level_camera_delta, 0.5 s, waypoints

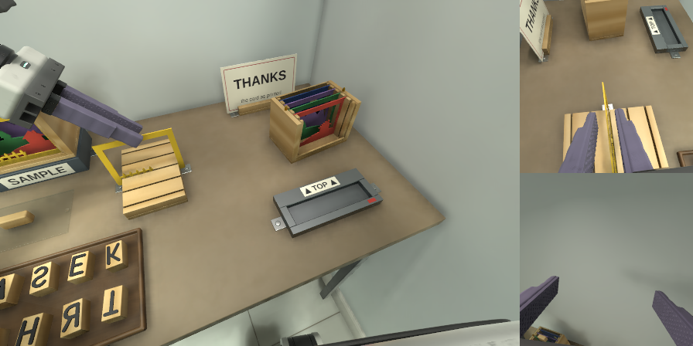R -11 -222 459, -72 37 58, 69 36 63, 128. L -225 274 317, 63 76 17, 37 -10 -92, 24. Camera 387, 0 77 64, 100 0 0

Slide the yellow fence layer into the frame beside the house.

R500500500 L500500500500501500476
